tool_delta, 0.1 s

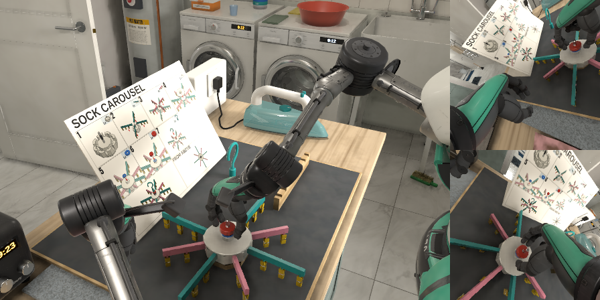R 6 558 624, 0 100 1, -67 0 74, 40, tips 15 19 124, 23 75 126, 6 75 125, -10 40 66, -22 40 58. L -168 516 499, 0 100 0, 18 0 -98, 24, tips 15 -27 124, 23 -67 125, 6 -66 126, -10 -40 66, -22 -39 60. Base. Camera 648, 0 52 86, 100 0 0

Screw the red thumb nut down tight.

R499501500500500443499t500500500i500500500m500500500r500500500l500500501 L500500500500500500499t500500500i500500500m500500500r500500500l500500500 B500500500
